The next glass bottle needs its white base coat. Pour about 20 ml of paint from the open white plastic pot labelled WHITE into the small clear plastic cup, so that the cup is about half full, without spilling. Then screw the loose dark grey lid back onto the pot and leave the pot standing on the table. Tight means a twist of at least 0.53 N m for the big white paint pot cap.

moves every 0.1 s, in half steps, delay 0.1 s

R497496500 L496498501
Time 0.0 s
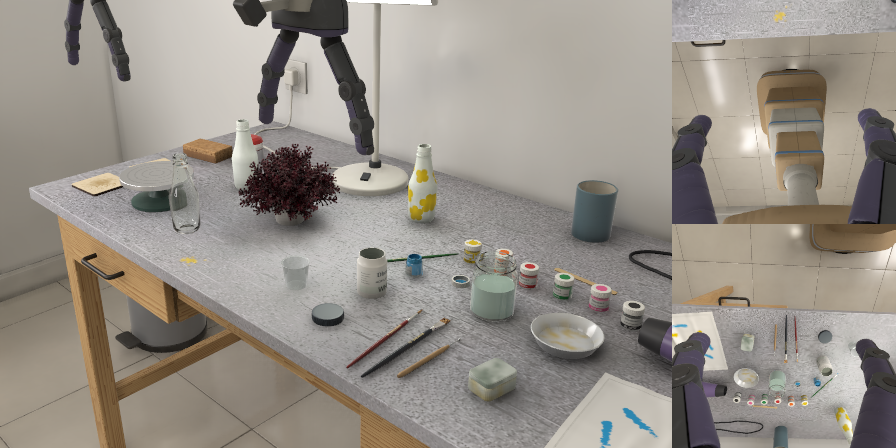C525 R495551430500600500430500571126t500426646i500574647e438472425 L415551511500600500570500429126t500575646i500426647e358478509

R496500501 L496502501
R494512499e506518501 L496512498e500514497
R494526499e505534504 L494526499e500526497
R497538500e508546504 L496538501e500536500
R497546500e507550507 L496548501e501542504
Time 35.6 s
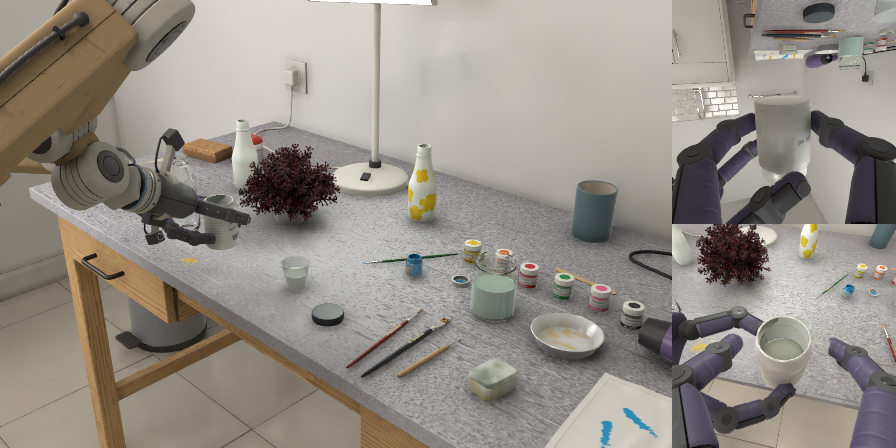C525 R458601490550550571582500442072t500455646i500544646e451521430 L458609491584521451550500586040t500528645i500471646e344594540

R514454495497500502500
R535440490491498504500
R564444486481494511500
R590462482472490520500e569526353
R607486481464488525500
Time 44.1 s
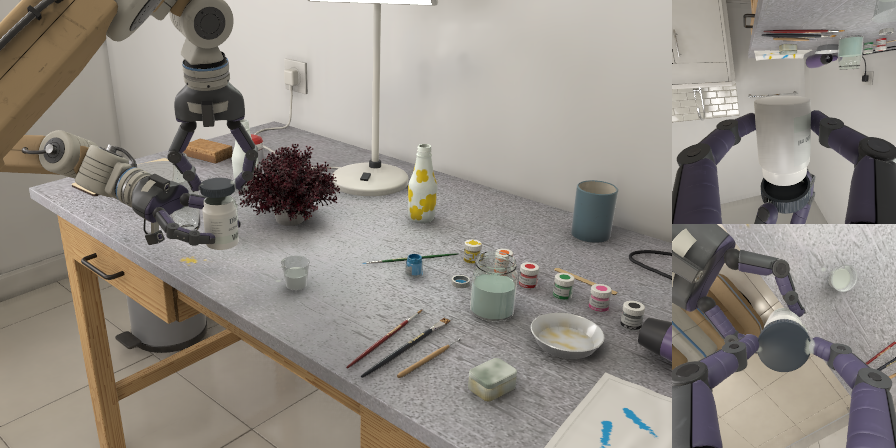C525 R458590491499599514600500509043t500470646i500529646e449513425 L458608491584521451550500586040t500528645i500471646e344594540

R499516498
R498512497
R498510497
hold
hold
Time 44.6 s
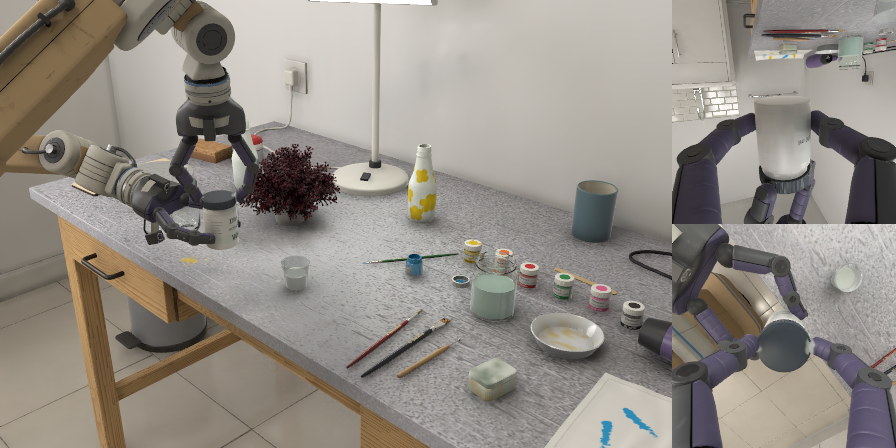C525 R458595491499599514600500509043t500470646i500529646e451515425 L458609491584521451550500586040t500528645i500471646e344594540

hold
hold
R497500500496544501500t500513497i500481495
R498500501491588501500t500522493i500469489
R500498503488606504500t500527490i500462484
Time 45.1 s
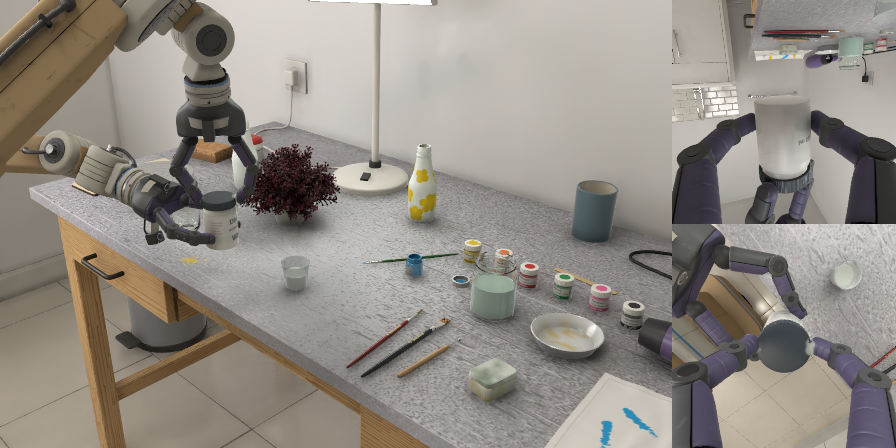C525 R458595491500599513600500497042t500470646i500529646e450516426 L458609491584521451550500586040t500528645i500471646e344594540

R500498503489608505500
R500500500490604507500i500462484e467514543
R500500497490604507500
R500498497496606505500e481510526
R499500496500608503500e494506512
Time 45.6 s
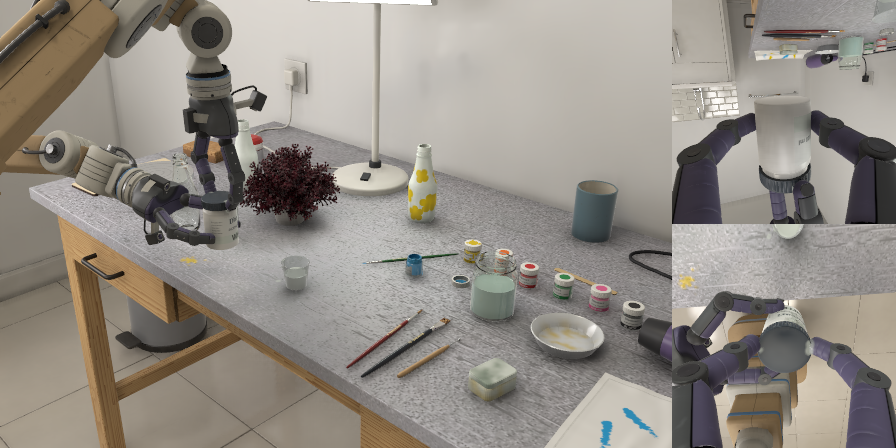C525 R459595491501600501553500415041t500472645i500529646e443519436 L458608491584521451550500586040t500528645i500471646e344594540

R500498493500604500500e497504507
R498498494500604500500e496502505
R499500496500606500500e496504505
R498500494500608500500e499504506
R497498495500606500500e499504506
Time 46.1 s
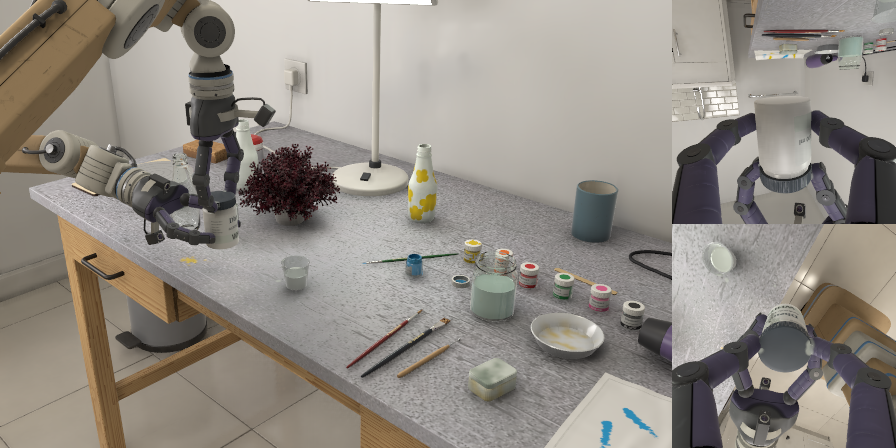C525 R459595491500600500459500409041t500472645i500529646e443519436 L458609491584521451550500586040t500528645i500471646e344594540

R497498495500606500500e499504506
R497500495500606500500e498504504
R497498495500608500500e498504504
R497498495500608500500e499506506
R496498498500608500500e498506504
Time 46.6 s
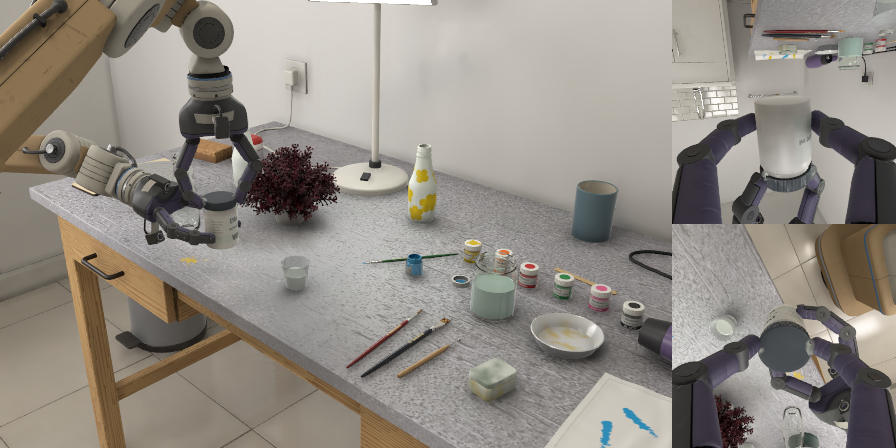C525 R459595490500600499400500494041t500472645i500529646e444519436 L458608491584521451550500586040t500528646i500472646e344594540

R496498498500606500500e498506504
R496498498500606500500e500506503
R496498498500608500500e500504503
R497498500500598500500
R499498498502562499500e499506506 L498498497
